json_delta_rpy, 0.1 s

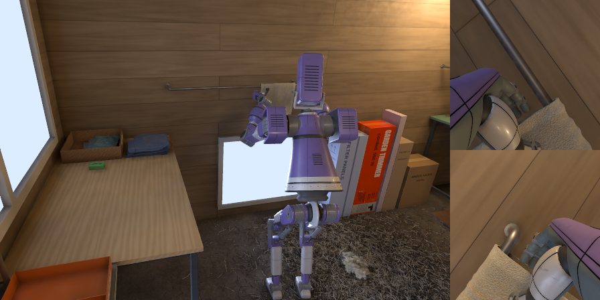R 791 -137 332, 55 84 0, 84 -55 0, 43, tips 15 18 124, 21 76 125, 4 76 125, -12 77 121. L 738 127 332, 83 -55 0, -55 -83 0, 44, tips 15 -18 124, 21 -76 125, 4 -77 125, -12 -77 122. Base. Camera -1448 570 837, 91 -8 -40, -7 -100 2

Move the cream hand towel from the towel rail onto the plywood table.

{"right": {"position": {"x": 3.4, "y": 4.3, "z": 0.0}}, "left": {"position": {"x": 4.3, "y": -3.2, "z": 0.2}, "grip": 0.46}}
